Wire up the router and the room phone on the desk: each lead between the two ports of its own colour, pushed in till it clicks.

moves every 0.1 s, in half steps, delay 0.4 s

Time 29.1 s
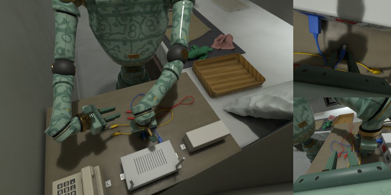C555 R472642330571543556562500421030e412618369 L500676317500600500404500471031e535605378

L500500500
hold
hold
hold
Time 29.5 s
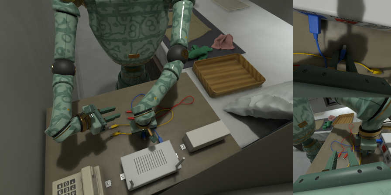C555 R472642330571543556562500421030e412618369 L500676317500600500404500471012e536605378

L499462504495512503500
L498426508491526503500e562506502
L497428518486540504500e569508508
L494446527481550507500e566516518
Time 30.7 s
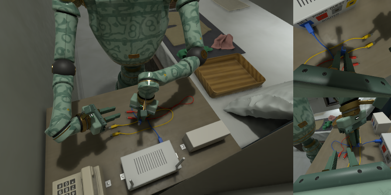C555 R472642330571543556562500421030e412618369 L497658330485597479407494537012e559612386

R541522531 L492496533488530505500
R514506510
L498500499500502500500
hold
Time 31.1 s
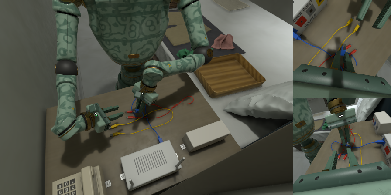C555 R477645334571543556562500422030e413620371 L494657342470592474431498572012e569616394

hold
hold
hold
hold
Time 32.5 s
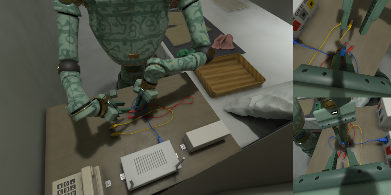C555 R481643337555571544562500421030e414623373 L493656344467590473438500578012e572616396

R528532511
R529534515
R523530515
R515520513
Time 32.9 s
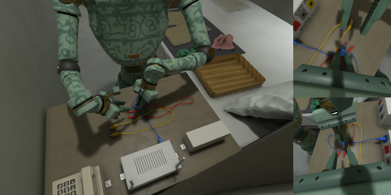C555 R481643338553574542562500421030e414622373 L493656344467590473438500578012e572616396

R510512509
hold
hold
hold
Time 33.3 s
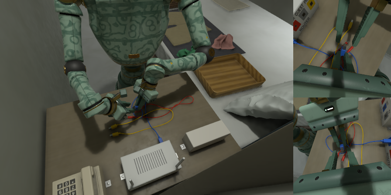C555 R487650340553574542562500422030e420626377 L493656344467590473438500578012e572616396

R500498500500500500469
hold
hold
hold
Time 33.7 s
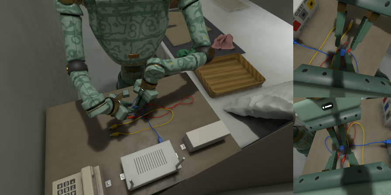C555 R488652341553574542562500421030e421627378 L493656344467590473438500578012e572616396

hold
hold
L499500502500500500521
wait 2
L500498500
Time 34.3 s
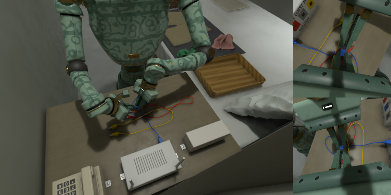C555 R489651341553574542562500422006e421627378 L493656344467590474438500578012e572616396

R499500502512516510500 L498500499496500505500
R500500500534548527500e489496495 L497502497487500517500
R500498500549568538500 L495502496482498524500
R499498502556574542500 L495502496480498525500
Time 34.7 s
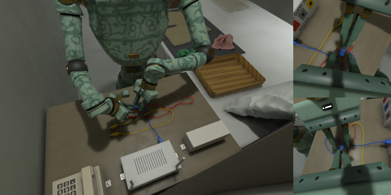C555 R489651341553574542562500421006e421627378 L493656344466590474438500578033e572616396

R499498502556576542500e481488488 L495502496480500525500
R500500500554576541500 L495500496480500525500
R500500500556576542500 L496500499479500527500
R500498500556574542500 L496500499479500527500
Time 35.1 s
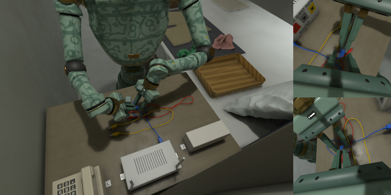C555 R489652341553574542533527410006e418626377 L492657344457584467438499578033e575619402

R499498502542558533500e486492492 L497502497480500525500
R499498502519528514500 L497500497480500525500
R498500499505508504500 L496498499480500525500
L496498499480500525500
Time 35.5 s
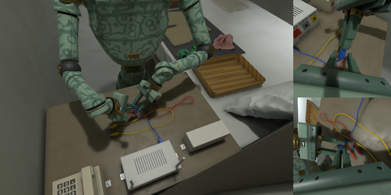C555 R489652341553574542468563429006e414623374 L491657343443569455438499578033e579623412

L498500499484500520500
hold
hold
L498498499499500502500
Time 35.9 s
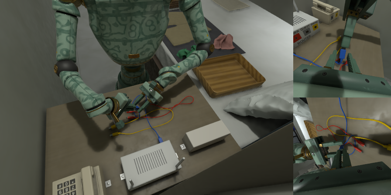C555 R488652341553573542442568455006e412622372 L491657342431549446438499579033e582625420

hold
hold
hold
hold
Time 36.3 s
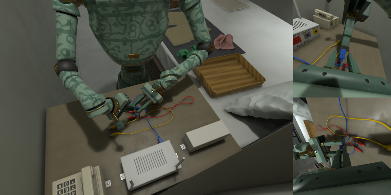C555 R488652341553574542442568455006e412622372 L490658342427539443438500579033e582626422

hold
L499498502
hold
hold
hold
L499500502500500500467
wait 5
L498498501500500500500
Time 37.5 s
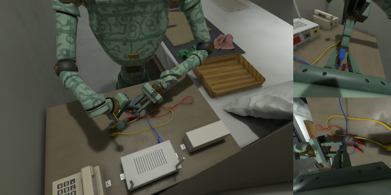C555 R488652341553574542442568454006e412622372 L490657342427538443438499579033e582626422

hold
hold
hold
R502498501500500500524
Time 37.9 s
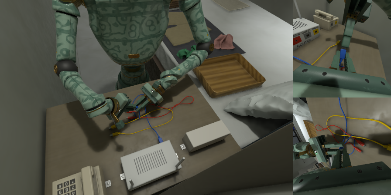C555 R488652341553574542442568455006e412622372 L490657342427538443438499578015e582626422

hold
hold
R499500502
R489486495
R473462479
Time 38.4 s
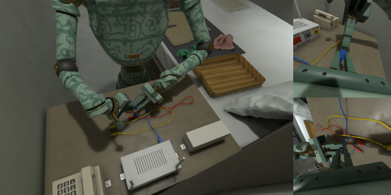C555 R488651341553573542442568454027e412621372 L490657342427538443438499578015e582626422

R458440467 L521492500507490498500
R446424459 L557476498518474495500
R453434467 L589476495528462492500
R477468485 L609492493532456491500
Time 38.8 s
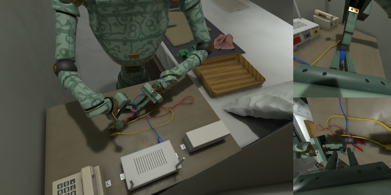C555 R487649340553574542442568455030e411621372 L490657342427538443438499578015e582626422

L617504493533454489500
L618508496534452489500
L618508498534452489500
L617508499534452489500
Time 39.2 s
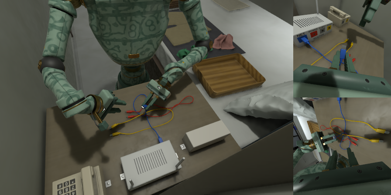C555 R477636333553574542442568454030e403612365 L504654341442550436423491563015e583627430

L620510498534452489500
L620510498534452489500
L614514495534452489500
L610524487534454489500
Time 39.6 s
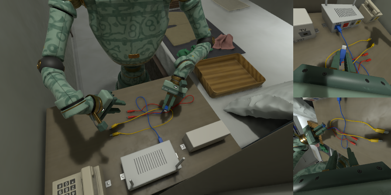C555 R477636332553573542442568455030e403611364 L530655341469570436406486530015e586626435

L597536477533456489500
L574544468530460490500
L544536471521470492500
L517516486
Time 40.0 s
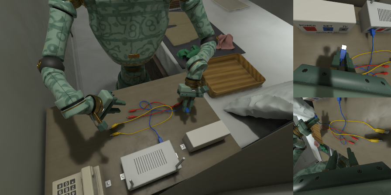C555 R477636332553574542442568455030e403611364 L555658340495586450401490491015e590623432

hold
hold
L500500500500500500500
L500500500
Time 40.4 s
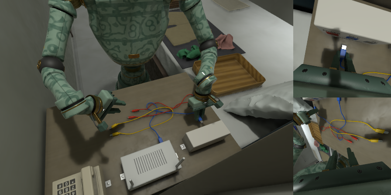C555 R477636332553574542442568455030e403611364 L569667334511594468406500465015e586623421

L492502491
L478508477500502500500
L475510472
L489504480
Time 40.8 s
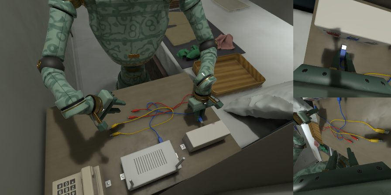C555 R477636332553573542442568455030e403611364 L569667334512594468406500465015e585623420

L502500488500500500500
L505500489
L504498487
L504498487
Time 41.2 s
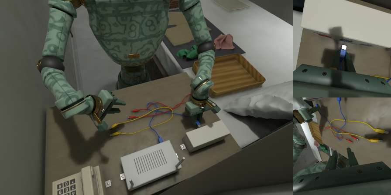C555 R477636332553573542442568455030e403611364 L565668330512594468406500466015e582623416

L503498490
L504500495
hold
hold
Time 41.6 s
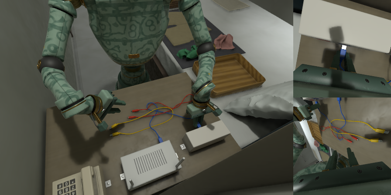C555 R477636332553573542442568455030e403611364 L566668327512594468406500466015e581623413

hold
L504500493
L506500487
L507500483
L508500479
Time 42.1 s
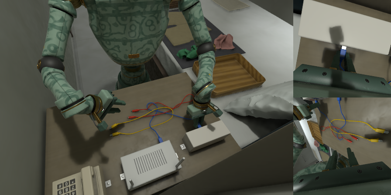C555 R477636333553574542442568454030e403611364 L567668326511594469406500466015e581622412

L509500476
L512500474
L509500476
L511500476
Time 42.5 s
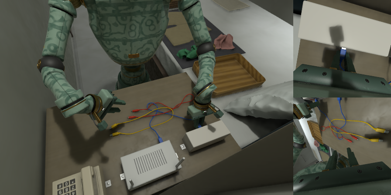C555 R477636333553574542442568454030e403611364 L567668325511595469406500466015e580622411

hold
L511500478
L506500485
L504500495
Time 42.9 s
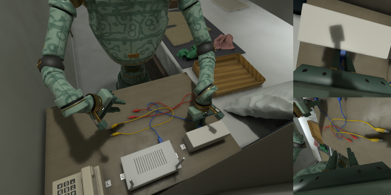C555 R477635333553574542442568454030e403611364 L567668324511595470406500465015e579622410

L500500500
L499500504
L499500504
hold
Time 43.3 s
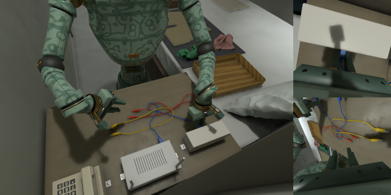C555 R477636333553574542442568454030e403611364 L567668324511595470406500465015e580622410

hold
R498510493503522509500e497510510 L499500502500500500516
R494522484506544521500e491516516
R493526481508552523500
R494528479508554523500 L499494502
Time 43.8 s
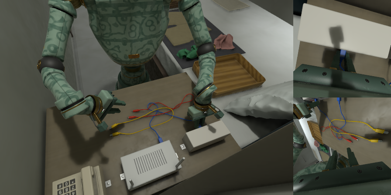C555 R477636332553573542442568455030e403611364 L567668324512594468406500466015e580622411

R492528479506554523500 L499470504
R491526481506552523500 L497446511
R491526483508552523500 L488440534
R489526482508552523500e501502502 L481448557
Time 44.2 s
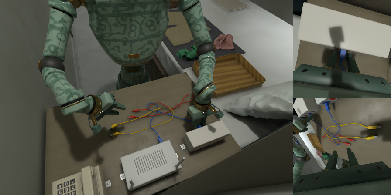C555 R476640329553579531425561475030e402613367 L567668324512594468406500466031e580622411

R489526482508552523500e506502502 L474462572
R491528483507554525500e507500498 L471472583
R490528484507552525500e510498495 L470478587
R489526486508552523500 L471482583
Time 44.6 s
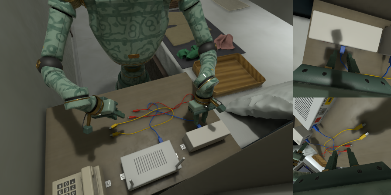C555 R475646325549586517413548507030e399614368 L566660326512594468406500465031e582622413

R489526488506552523500 L481490551
R489530488507554525500
R491530489508554523500
R492528493508554523500
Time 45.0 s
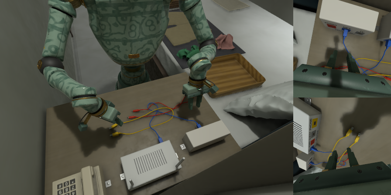C555 R472653321534594503417528549030e401614368 L560652345512594468406500466031e586623423

R492528498507552525500
R494526500506548523500
R496516501504530514500
R498504501501512504500
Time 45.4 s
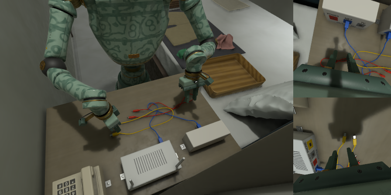C555 R470658318519598499437513576030e405613365 L557650351512594468406500466031e587623426

L499498502
hold
R500504500
R500524500
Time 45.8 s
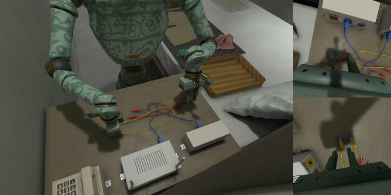C555 R469664318500600500469500595030e411612363 L557651351512594468406500466031e587623426

R500542500500498500500
R498544501
R498536501
R500524500
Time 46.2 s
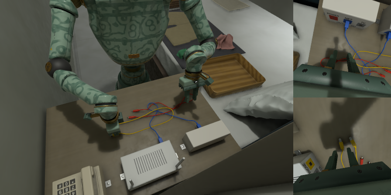C555 R468665318500600500470500595030e411612363 L557650351512594468406500466031e587623426

R500512500
hold
hold
R500500500500500500469
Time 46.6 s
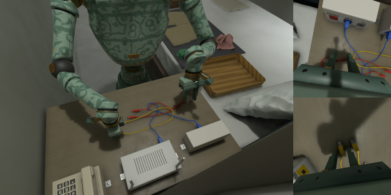C555 R468673318500600500469500595030e413615365 L557651351512594468406500466031e587623426

hold
hold
hold
hold
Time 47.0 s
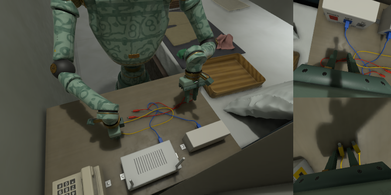C555 R468676318500600500469500595030e413615366 L557650351512594468406500466031e587623426

hold
R501468502496488499500
R501442502494472498500
R501448502492458500500
R503468505490448499500
R505478506488442498500
